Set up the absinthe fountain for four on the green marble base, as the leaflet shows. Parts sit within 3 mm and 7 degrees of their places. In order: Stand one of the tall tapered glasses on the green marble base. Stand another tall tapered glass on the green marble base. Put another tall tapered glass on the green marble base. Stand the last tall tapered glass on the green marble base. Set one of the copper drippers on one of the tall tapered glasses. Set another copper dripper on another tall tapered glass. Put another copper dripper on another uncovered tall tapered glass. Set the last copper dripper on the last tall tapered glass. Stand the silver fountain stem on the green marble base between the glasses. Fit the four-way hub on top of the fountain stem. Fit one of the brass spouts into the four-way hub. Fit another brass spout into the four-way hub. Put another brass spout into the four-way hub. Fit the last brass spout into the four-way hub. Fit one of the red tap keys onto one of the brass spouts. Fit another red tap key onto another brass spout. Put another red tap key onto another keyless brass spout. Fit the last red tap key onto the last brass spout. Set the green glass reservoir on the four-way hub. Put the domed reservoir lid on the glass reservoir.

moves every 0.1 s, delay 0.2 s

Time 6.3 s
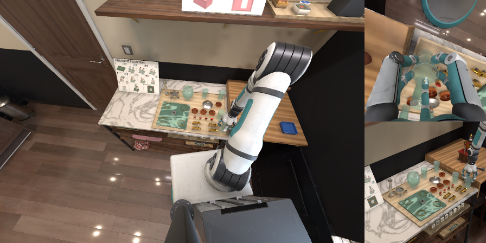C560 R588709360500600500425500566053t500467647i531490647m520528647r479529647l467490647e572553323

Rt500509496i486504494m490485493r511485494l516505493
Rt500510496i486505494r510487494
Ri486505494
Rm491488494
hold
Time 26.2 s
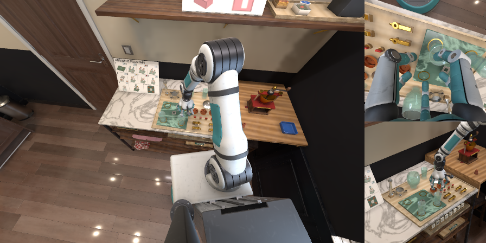C560 R517693387501600501432500574068t500458647i540487647m525534647r476534647l460487647e533552325

R544498530
R544499530502500499500
R544498531
R544498531
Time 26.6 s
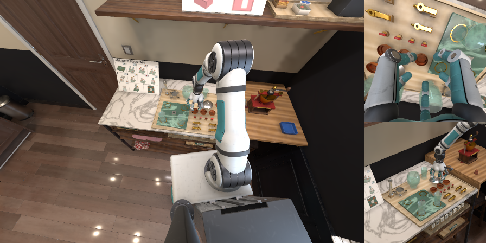C560 R533693398500600501432499574068t500458647i540487647m525534647r476534647l460487647e540555329

R544498530501500500500
R544498530502500500500
R543498531
R543499531502500499500
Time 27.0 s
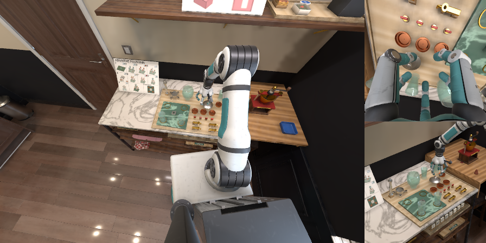C560 R552692412501600503432499574068t500458647i540487647m525534647r476534647l460487647e549561335

R543499530
R543498530
R543498530
R543500530502500499500
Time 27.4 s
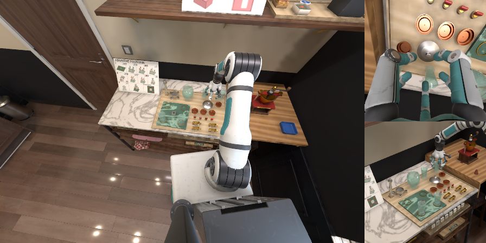C560 R573692427501600504432498573068t500458647i540487647m525534647r476534647l460487647e560574342

R542502529
R538504527
R528508520
R519512513
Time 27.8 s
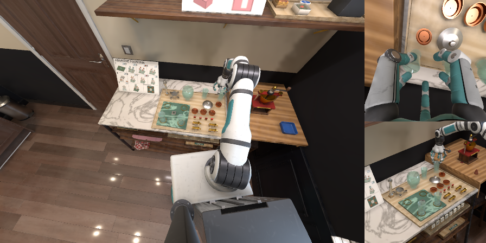C560 R592693440502600506432497573068t500458647i540487647m525534647r476534647l460487647e568591347

R509512506
R503510501
R500504500
R499501499501500500500
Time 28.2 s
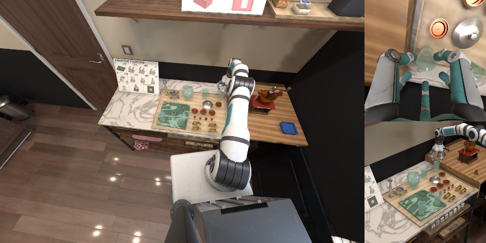C560 R599698445502600505432497573068t500458647i540487647m525534647r476534647l460487647e571601349

hold
hold
hold
hold
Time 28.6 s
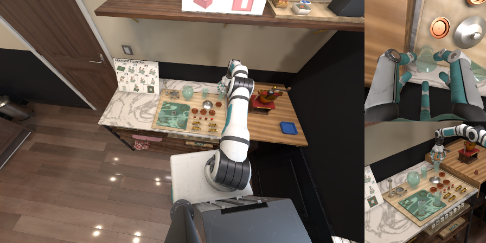C560 R599699446502600507432496573068t500458647i540487647m525534647r476534647l460487647e571602349

R499499498
R498499498
hold
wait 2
R500504498
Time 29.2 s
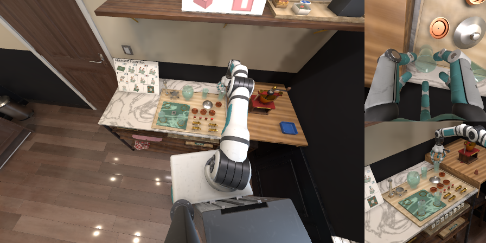C560 R598699446502600507432496573068t500458647i540487647m525534647r476534647l460487647e571602349

R499511498
R499518499
R499520499t500502500i499501500m499498500r501498500l502501500
R500516498t500501500m499499500r500499500l501500500
R500509499t500504499i494502499m496495499r503495499l506502499
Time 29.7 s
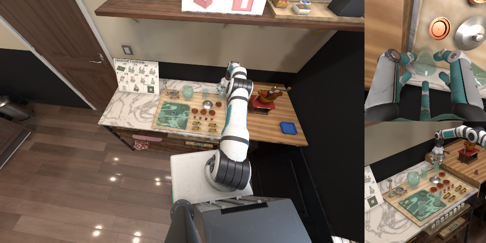C560 R598705446502600506432497573068t500458647i540487647m525534647r476534647l460487647e571607350

R500504498t500501500i499500500m499499500r501499500l501500500
Ri499500500m499499500r501499500l501501500
Rt500505499i494502498m496495498r504495498l506502498
Rt500501500i499500500m500499500r500499500l501500500
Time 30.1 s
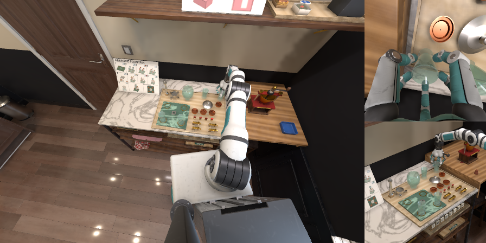C560 R598709445502600507432496573061t500461646i537488646m522531646r477531646l463488646e571609350

Rt500503500i497501500m498497500r502497500l503501500
Rt500503501i498501501m499498501r501498501l502501501
Ri497501501m498497501r502497501l503501501
Rt500504500i496501500m497497500r503497500l504501500
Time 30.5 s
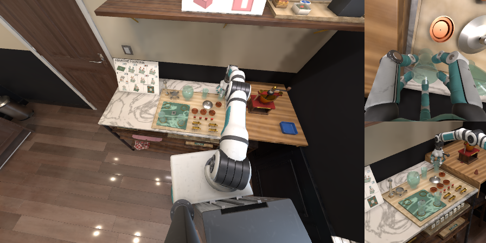C560 R598709445502600507432496573057t500463646i535489646m521529646r479529646l466489646e571609350

Rt500505500i496501500m499500500r500501500l504501500
Rt500501500i495502500m500501500r500501500l499500500
Rt500504499i495502498m496495498r504494498l505502498
Rt500507497i490503496m492488495r508488495l511504496
Rt500511495i486504493m489484492r511484492l517505493
Rm490486493r510486493
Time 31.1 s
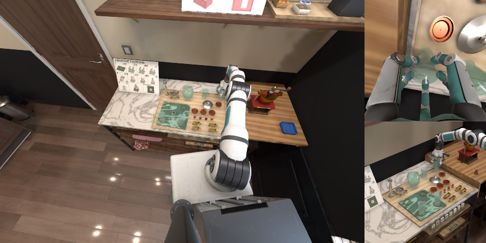C560 R598709445502600507432496573050t500467647i531490646m519527647r480527647l468490646e571609350

hold
Rm491488494r509487494
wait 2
R499490499
R498481498
